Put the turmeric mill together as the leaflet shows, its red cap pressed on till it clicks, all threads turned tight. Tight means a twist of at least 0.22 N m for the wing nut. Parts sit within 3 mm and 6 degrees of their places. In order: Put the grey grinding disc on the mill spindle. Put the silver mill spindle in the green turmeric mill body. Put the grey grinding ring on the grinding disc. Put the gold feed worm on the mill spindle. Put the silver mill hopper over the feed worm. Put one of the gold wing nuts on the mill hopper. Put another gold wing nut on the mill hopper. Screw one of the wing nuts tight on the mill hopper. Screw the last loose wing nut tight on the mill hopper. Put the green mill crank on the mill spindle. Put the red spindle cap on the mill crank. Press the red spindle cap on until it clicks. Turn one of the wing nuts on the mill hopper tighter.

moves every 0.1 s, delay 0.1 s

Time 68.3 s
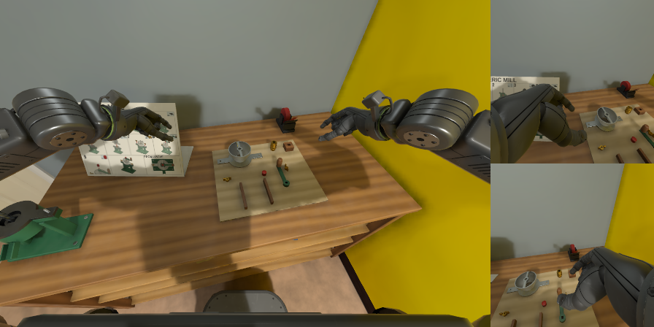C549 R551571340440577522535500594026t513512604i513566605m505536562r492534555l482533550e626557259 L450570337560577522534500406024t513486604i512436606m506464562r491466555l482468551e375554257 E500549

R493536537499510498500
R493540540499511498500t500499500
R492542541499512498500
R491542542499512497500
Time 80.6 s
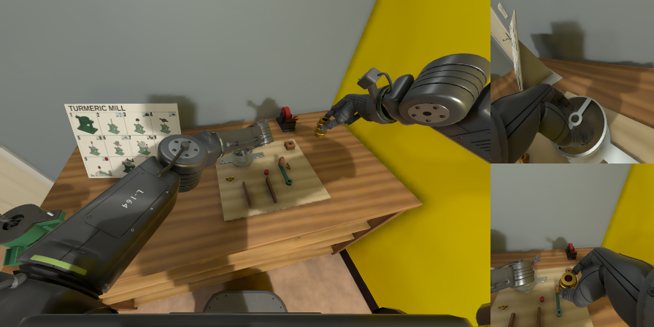C549 R549564338448584518533500594012t513523604i513556605m506538552r491536547l482535543e623554266 L496631385511593536596500471026t512488604i512434606m506464562r491466555l482468551e467567306 E500549

Lt500497500i500503500
Rt504538480 Lt500495500i500505500
Lt500495500i500506500
Lt500495500i500506500
Lt500496500i500506500
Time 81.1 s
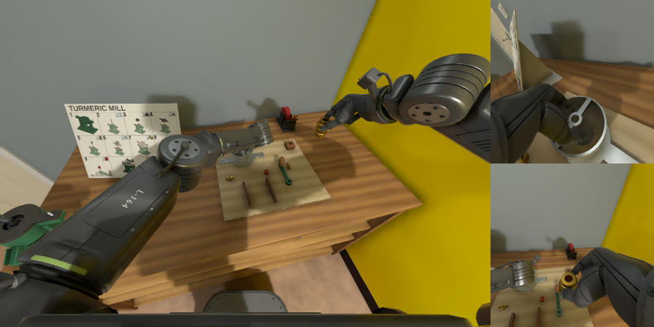C549 R549564339448584518533500594012t512523604i513556605m506538552r491536547l482535543e623554266 L496631385511593536596500471019t513483604i513439606m506464562r491466555l482468551e467567306 E500549

Lt500496500i500506500
Lt500496500i500507500
Lt500496500i501507500
Lt500496500i500501499
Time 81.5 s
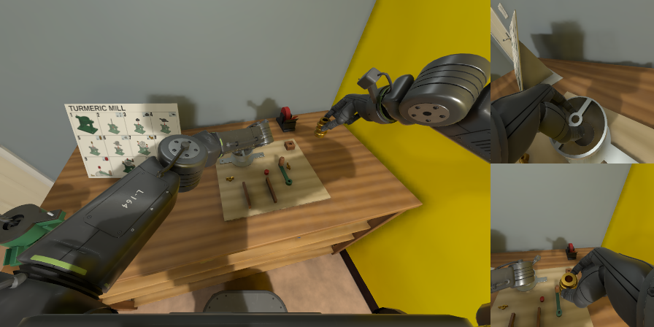C549 R549564339448584518533500594012t511523604i513556605m506538552r491536547l482535543e623554266 L496631385511593536596500471012t513479605i512445606m506464562r491466555l482468551e467567306 E500549

Lt500499500i501504499
Lt501483495i503519493m500500499r500500499l500499498
Lt503469486i506533483m500500497r500500498l501500498
Lt506460477i509539474
Lt505460478m500500497r500500498l501500498
